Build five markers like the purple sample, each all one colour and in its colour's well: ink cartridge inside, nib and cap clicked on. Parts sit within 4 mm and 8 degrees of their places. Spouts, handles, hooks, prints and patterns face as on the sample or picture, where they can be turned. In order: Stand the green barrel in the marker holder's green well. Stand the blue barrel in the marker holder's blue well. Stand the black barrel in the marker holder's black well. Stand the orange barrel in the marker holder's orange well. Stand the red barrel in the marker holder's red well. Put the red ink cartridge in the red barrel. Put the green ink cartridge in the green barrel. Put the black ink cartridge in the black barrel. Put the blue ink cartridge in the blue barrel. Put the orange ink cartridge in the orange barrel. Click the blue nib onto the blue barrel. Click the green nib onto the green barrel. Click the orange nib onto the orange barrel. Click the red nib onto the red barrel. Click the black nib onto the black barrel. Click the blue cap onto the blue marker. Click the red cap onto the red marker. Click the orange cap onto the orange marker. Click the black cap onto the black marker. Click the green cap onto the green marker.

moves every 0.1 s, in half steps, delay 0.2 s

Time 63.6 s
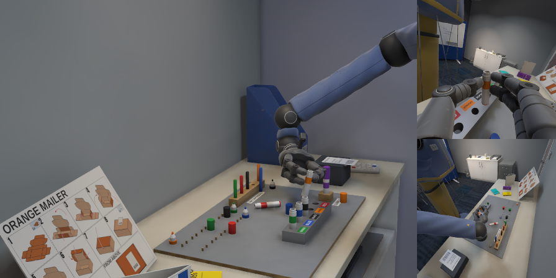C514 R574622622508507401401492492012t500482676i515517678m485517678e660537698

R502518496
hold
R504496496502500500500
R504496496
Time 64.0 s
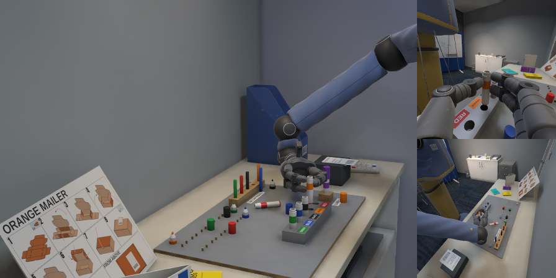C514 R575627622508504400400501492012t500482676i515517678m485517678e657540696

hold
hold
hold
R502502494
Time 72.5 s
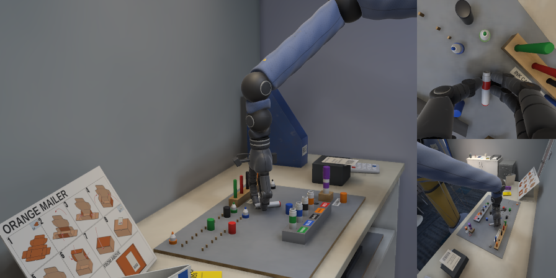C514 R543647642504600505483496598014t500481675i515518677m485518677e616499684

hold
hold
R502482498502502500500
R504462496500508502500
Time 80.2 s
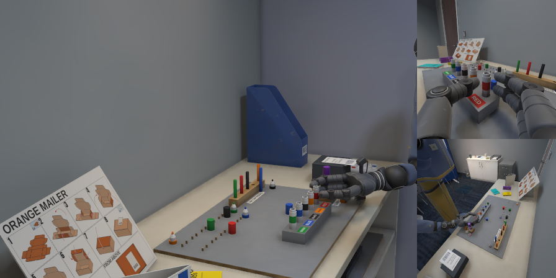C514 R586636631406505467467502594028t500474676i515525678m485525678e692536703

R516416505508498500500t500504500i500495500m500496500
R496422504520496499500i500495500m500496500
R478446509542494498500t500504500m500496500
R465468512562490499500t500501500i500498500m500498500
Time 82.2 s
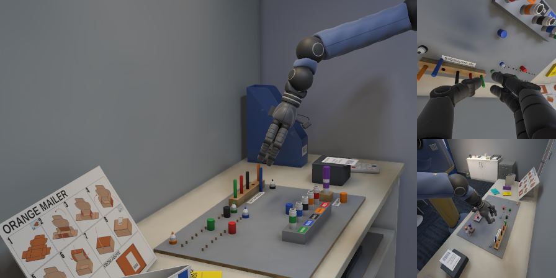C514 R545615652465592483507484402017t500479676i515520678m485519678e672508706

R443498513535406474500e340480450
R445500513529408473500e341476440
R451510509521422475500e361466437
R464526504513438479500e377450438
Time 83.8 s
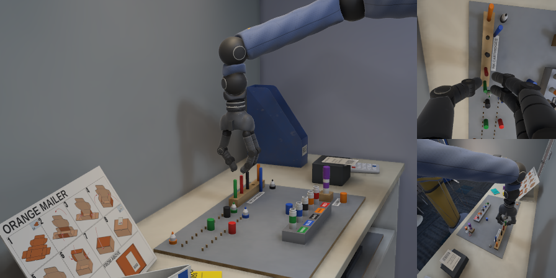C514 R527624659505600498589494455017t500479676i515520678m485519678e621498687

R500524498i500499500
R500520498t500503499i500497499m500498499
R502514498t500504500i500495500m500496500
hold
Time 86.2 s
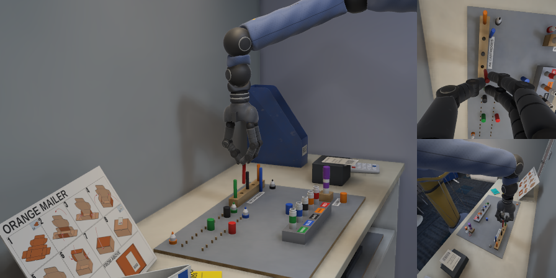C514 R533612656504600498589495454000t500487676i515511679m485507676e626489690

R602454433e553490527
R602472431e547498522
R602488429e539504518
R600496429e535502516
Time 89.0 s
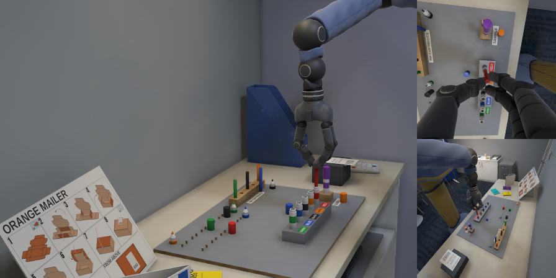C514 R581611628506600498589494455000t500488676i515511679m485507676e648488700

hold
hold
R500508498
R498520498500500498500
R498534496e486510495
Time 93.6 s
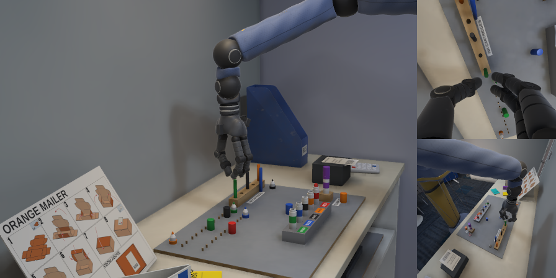C514 R521625649504600496565494424017t500479676i515519678m485520678e613494682

R502516498t500502500i500497500m500498500
R502508498t500504500i500495500m500496500
R502502498t500504500
Rt500504500i500495500m500496500
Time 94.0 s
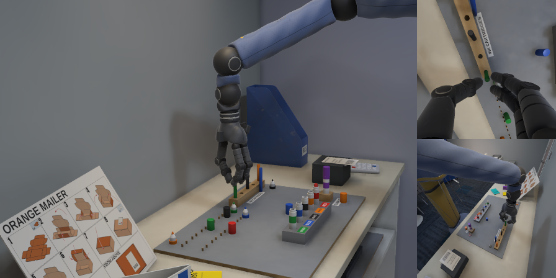C514 R521630650504600496565494424014t500481676i515518678m485518678e612497682

Rt500504500i500495500m500496500
Rt500504500i500495500m500496500
Rt500499500i500501500m500496500
Ri500501499m500496500
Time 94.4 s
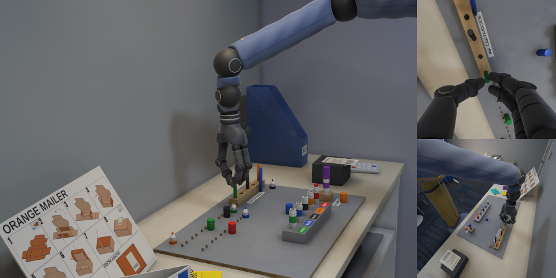C514 R521631650504600496565494424005t500485676i515513678m485514678e613497682

Rm500496500
Rt500501500i500498500m500501500
Rt500505499i500496499m500499499
Rt500507498i500494499m500498499
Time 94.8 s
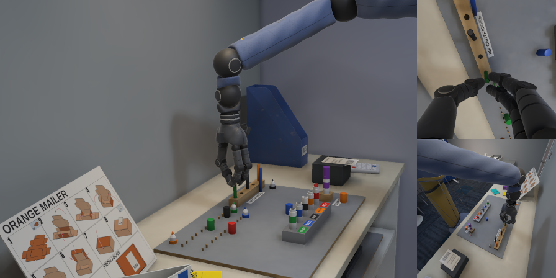C514 R521631650504600496565494424004t500485676i515513678m485509678e613497682

Ri500495498
R502496496i500494498
R502486496m500498499
R502474498e498488498
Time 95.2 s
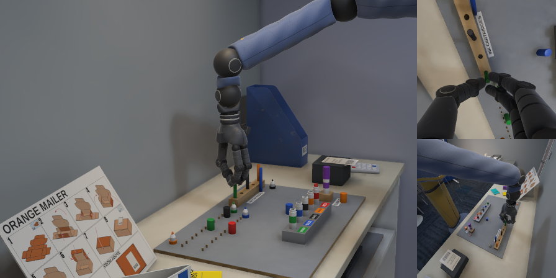C514 R521631650504600496565494424000t500488676i515512678m485508677e613497682

R502452498e502476502
R504432492e508468506
R513422475500496500500
R522420453500492500500
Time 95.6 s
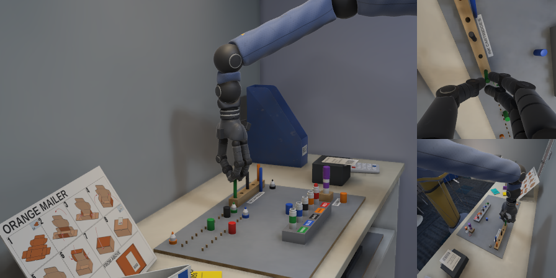C514 R521626650504600496565494424000t500488676i515512678m485506676e613494682

R538420424500488500500
R549420402500486498500
R556434391500484498500e494468492
R558452387500482498500e487466485
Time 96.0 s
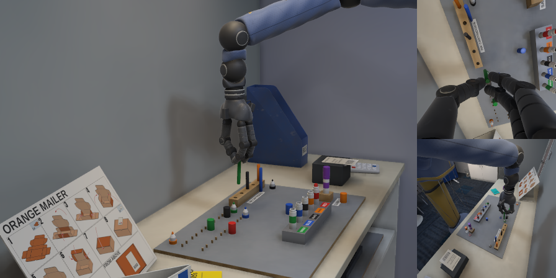C514 R526609640503600496569495428000t500488676i515512678m485506676e617486685

R556470385500482498500e475456475
R556486385498482498500e468468470
R558496383498482496500e464486470
R558500385498482496500
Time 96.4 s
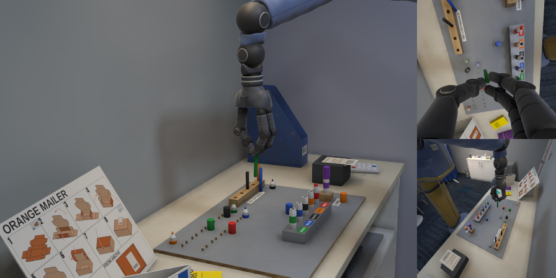C514 R537598616503600497578496437000t500488676i515512678m485506676e615477682

R556504389498482498500
R554512395498484498500
R544526416498486498500e458516464
R529536441498490500500
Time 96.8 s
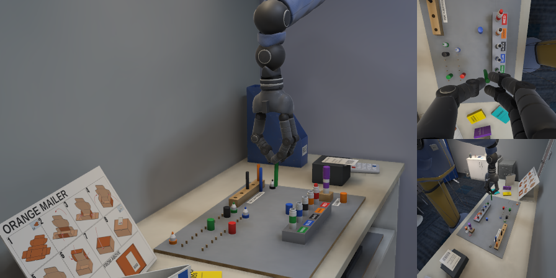C514 R549598592505600498586495448000t500488676i515512678m485506676e606475674

R516532469
R509522488
R502510498500500500500
hold
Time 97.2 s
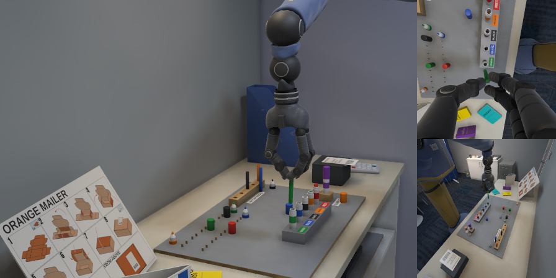C514 R555605579505600498589494455000t500488676i515512678m485506676e598479668

hold
R502496496
hold
R504500502
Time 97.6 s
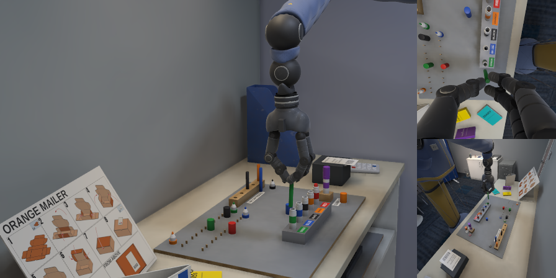C514 R555607579505600498589494455000t500488676i515512678m485506676e598480668

R508502508
R509504513
R509504513502500498500
R506504508
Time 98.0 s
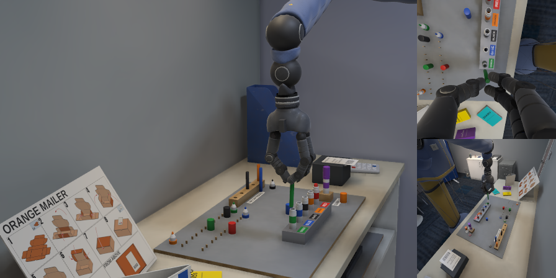C514 R556608581505600498589494455000t500488676i515512678m485506676e599480670

R504504504
R504504500
R502504498i500493497
R502504498
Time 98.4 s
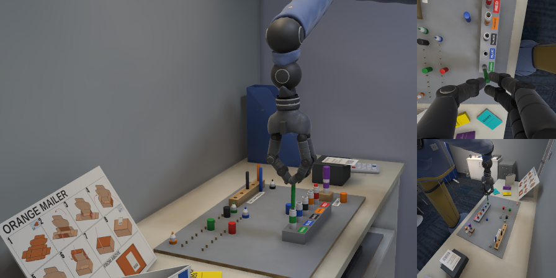C514 R557609582506600498589494455000t500488676i515512678m485506676e600481670

R502504498
R500506498
R500508496
R502504496
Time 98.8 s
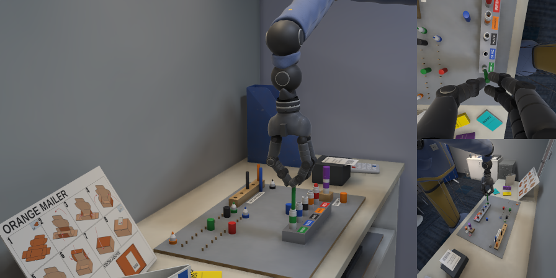C514 R557611582506600498589494455000t500488676i515512678m485506676e600482670

hold
hold
R500508498500500498500
R498522496502500496500
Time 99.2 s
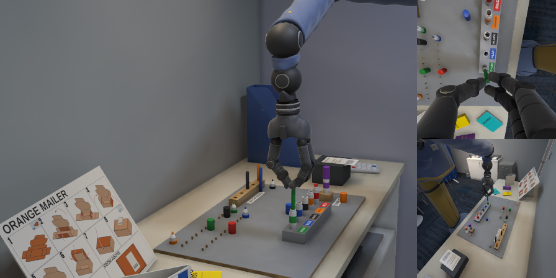C514 R557612582506600499589494455000t500488676i515512678m485506676e599483670

R498534496e487522489
R498542496e490524493
R500544498500500500500e492530494
R502542498e494530496
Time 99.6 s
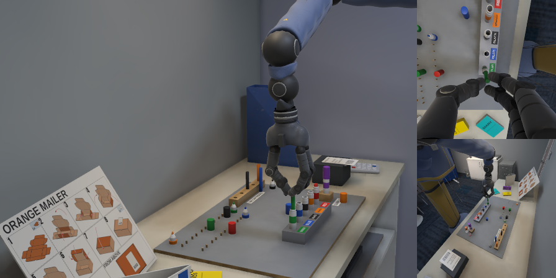C514 R556619582508600499589492455000t500488676i515512678m485506676e596487667

R502532498
R502518498t500503499i500495498
R502508498t500501500i500498500
R502502496t500499500i500501500m500501500
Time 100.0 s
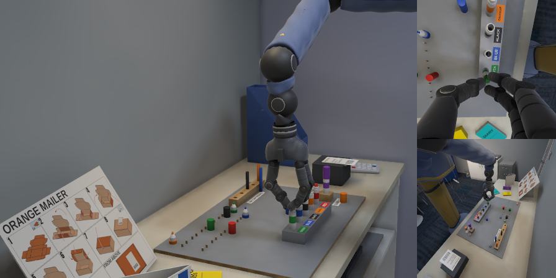C514 R557626582509600499589492455000t500488676i515512678m485506676e595491667

Rt500498500i500502500m500503500
Rt500497499i500503499m500504500
Rt500496499i500504499m500505500
Rt500493500i500507500m500510501
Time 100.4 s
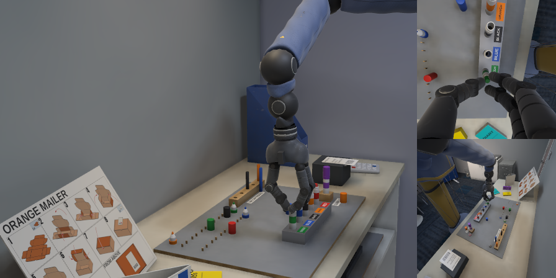C514 R557628582509600499589492455002t500486676i515514678m485507676e595492667

Rm500510502
hold
R502488498i500501500m500504501
R502474498i500499500
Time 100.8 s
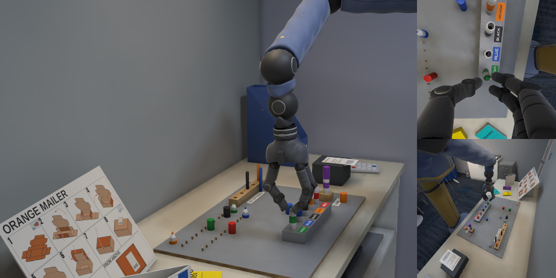C514 R557627582508600499589492455016t500479676i515520678m485517677e595492667

R497460510500502500500
R495452528500508500500t500501500
R487462555502514500500e538476536
R478480581502520500500e548484545
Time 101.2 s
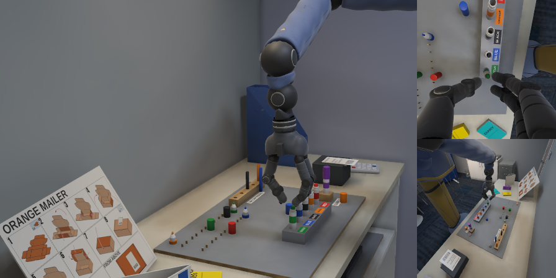C514 R556620585508600499588492452018t500479676i515520678m485520678e599488670

R471494601500526502500e558502549
R466496608500530502500e560504549
R466498612502530502500e556506545
R466496610502528502500e550506539
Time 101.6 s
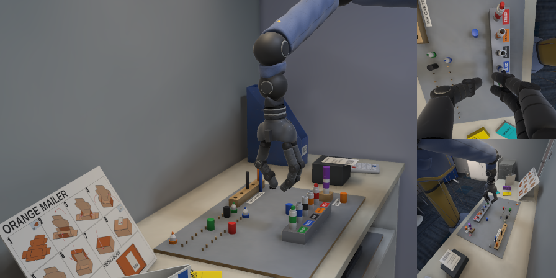C514 R550618606507600497577493437017t500479676i515520678m485520678e610486680

R468498610502528502500e550506537
R468498610502530504500e543508528
R468496610502530502500e539508526
R468494612502530502500e531506520
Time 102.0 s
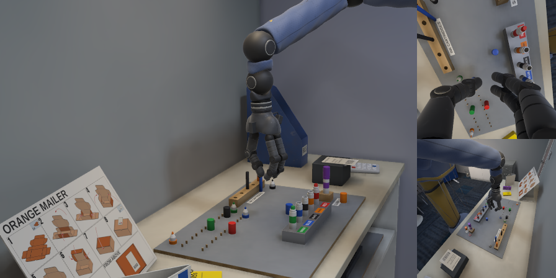C514 R543618631505600496562494421017t500479676i515520678m485520678e621487687

R468498610500528502500e527510517
R466498610500528502500e523510515
R471500599502526502500e510512507
R478504583502522502500e506510504
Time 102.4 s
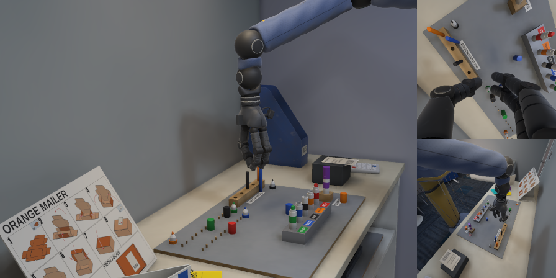C514 R535618657504600494543493410017t500479676i515520678m485520678e628488691

R485510555502516502500e498514500
R493520528502508502500e494520498
R498518508e494516498
hold
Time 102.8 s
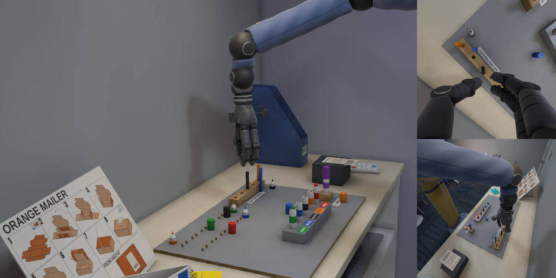C514 R532621670502600494531494405017t500479676i515520678m485520678e629490692

hold
hold
R502498496
R502506498500502500500
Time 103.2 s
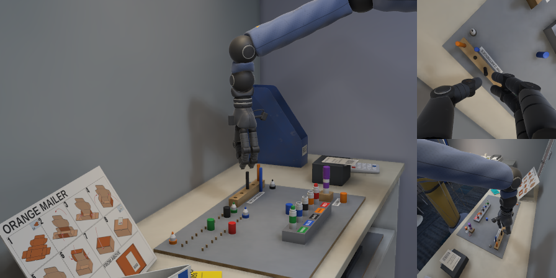C514 R532622671502600495532494405017t500479676i515520678m485520678e629491692

R504516500
R506524500
R504526498t500499500
R502520498t500502499i500498499m500498499
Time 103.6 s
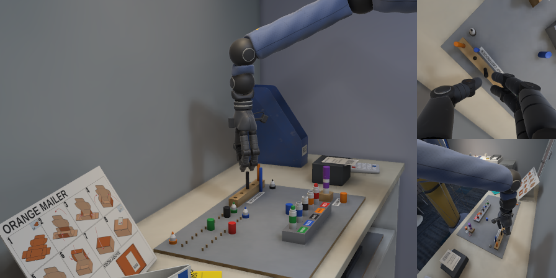C514 R532625671502600495531494405017t500479676i515520678m485520678e628492692

R502514496t500502500i500497500m500497500
R502508496t500504500i500495500m500496500
R502502498t500503501
R502498498t500504500i500495500m500496500
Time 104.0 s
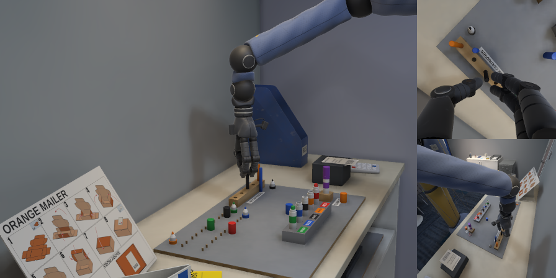C514 R532631671502600494531494405013t500481676i515517678m485517678e627495691

Rt500504500i500495500m500496500
Rt500504500i500495500m500496500
Rt500504500i500495500m500496500
Rt500499500i500500499m500496500
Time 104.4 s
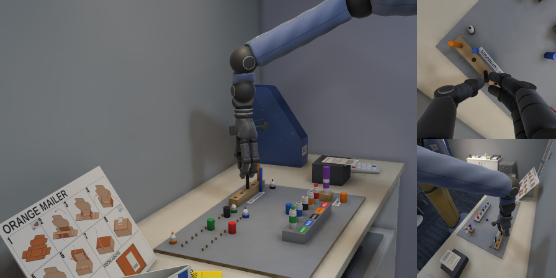C514 R532631671502600495531494405005t500485676i515513678m485513678e627495691

Ri500501499m500496500
Rt500501499i500498499m500501500
Rt500505498i500495499m500499499
Rt500508498i500493499m500498499
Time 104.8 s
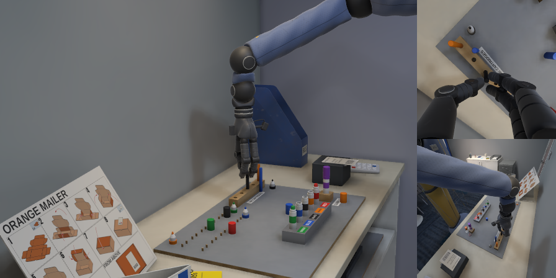C514 R532631671502600495531494405003t500485677i515513678m485509678e628495691

Ri500494498m500497499
R502494498i500493497
R502482498t500504498
R502466498
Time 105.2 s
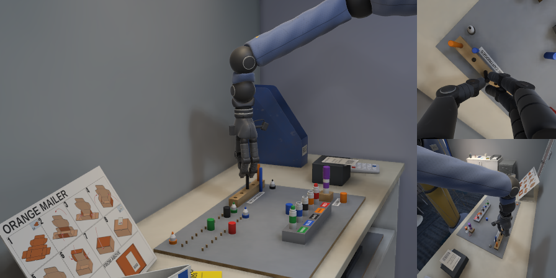C514 R532631671502600495531494405000t500488676i515512679m485507677e628495691

R502440496e502472500
R504420492500498500500
R511408477502492500500
R524412455502486498500
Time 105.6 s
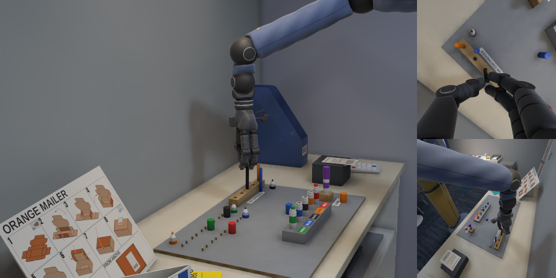C514 R532619671501600495531495405000t500487676i515512678m485507677e630489693

R536408430500478498500
R547410408500472498500e520460505
R555416397500466500500e514462501
R558426391500464498500e504466496
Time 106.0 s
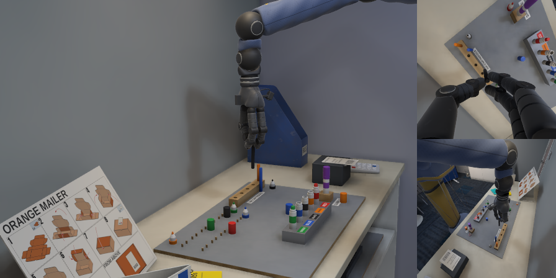C514 R539600657501600496545496411000t500487676i515512678m485507677e636480694

R558450389498464498500e492476492
R558476389498466496500e485482489
R556492389498466498500e475468481
R556502391500464498500e465472476
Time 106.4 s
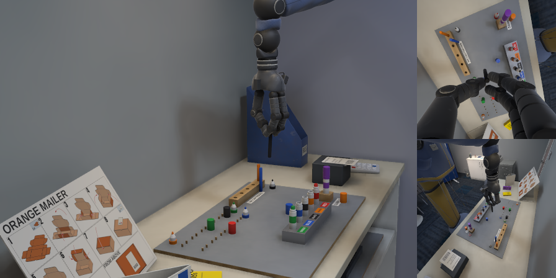C514 R550589637502600497565496424000t500487676i515512678m485507677e637475694

R558520391500464498500e459490476
R556540395498466498500e455514478
R547558414498472498500e455526480
R535568436496480498500e459532480
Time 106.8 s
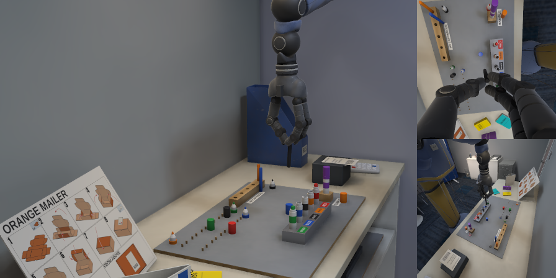C514 R561592614504600498582496443000t500487676i515512678m485507677e629469689

R520556461498488498500e474536493
R509536482e490542501
R506516494e504530508
hold
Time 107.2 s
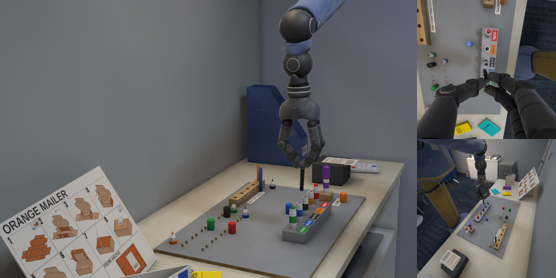C514 R567605602505600498589495455000t500487676i515512678m485507677e619475684

hold
hold
hold
R500498498
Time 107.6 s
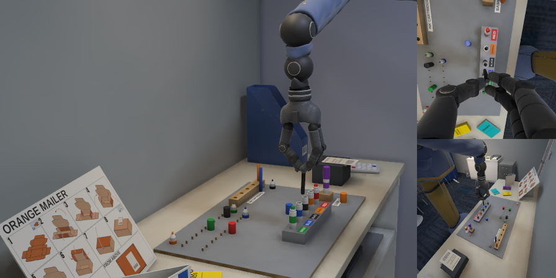C514 R567607602505600498589494455000t500487676i515512678m485507677e619478685

hold
R500498498
R500498498
hold
